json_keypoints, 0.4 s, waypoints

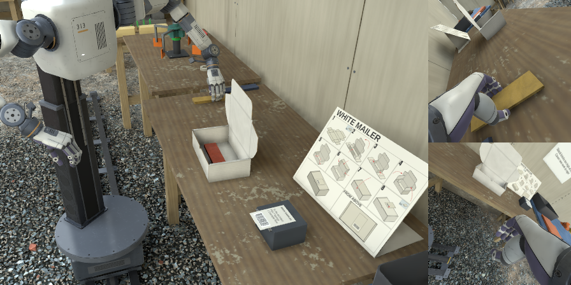R 297 -319 143, 8 6 -99, 77 63 10, 32, tips 15 23 124, 20 70 126, 4 70 126, -12 71 121, -28 73 109. L 277 580 22, 0 0 -100, -74 67 0, 44, tips 16 -17 124, 21 -76 126, 3 -76 125, -12 -76 122, -28 -72 110. Base. Camera 1293 -986 883, -46 72 -52, 84 54 1
{"right": {"points": [287.7, -326.0, 262.3, 277.4, -335.1, 140.3, 317.3, -302.6, 145.5], "thumb": [15.2, 23.5, 123.9], "index": [20.4, 70.0, 125.8], "middle": [3.8, 70.3, 125.7], "ring": [-12.4, 71.1, 121.2], "little": [-27.6, 72.8, 109.2]}, "left": {"points": [276.9, 580.8, 141.8, 253.1, 602.0, 21.8, 300.4, 558.9, 21.9], "thumb": [15.9, -17.2, 124.2], "index": [21.2, -76.2, 125.6], "middle": [3.4, -76.2, 125.2], "ring": [-12.4, -75.8, 121.6], "little": [-27.5, -72.5, 109.6]}, "base": [0.0, 0.0, 0.000]}

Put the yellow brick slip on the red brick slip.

{"right": {"points": [287.5, -326.9, 262.3, 277.0, -336.0, 140.3, 317.3, -303.2, 145.5], "thumb": [14.6, 24.1, 123.7], "index": [20.4, 69.9, 125.8], "middle": [3.8, 70.8, 125.6], "ring": [-12.4, 70.3, 121.2], "little": [-27.6, 72.9, 109.2]}, "left": {"points": [276.6, 580.9, 182.4, 258.3, 597.2, 62.3, 294.9, 564.0, 62.5], "thumb": [18.2, -50.9, 114.2], "index": [20.1, -57.2, 121.5], "middle": [3.8, -65.6, 122.4], "ring": [-11.9, -71.1, 120.8], "little": [-27.6, -72.3, 109.6]}, "base": [0.0, -0.1, 0.000]}
